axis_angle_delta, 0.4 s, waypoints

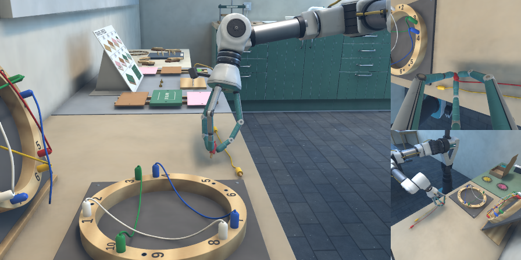R 441 -405 804, 19 38 -91, -41 -81 -42, 12, tips 0 -12 199, 11 6 199, -11 7 199. Base. Camera 506 465 1145, -2 -95 -32, -100 3 0

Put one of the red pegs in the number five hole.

position: -1.4 2.1 4.8; rotation: -0.75 -0.53 -0.40 11.7; gripper: 0.0; thumb: 0.0 1.3 -0.5; index: -1.8 -0.9 -0.7; middle: 1.7 -1.0 -0.7
base: 0.0 0.0 0.0
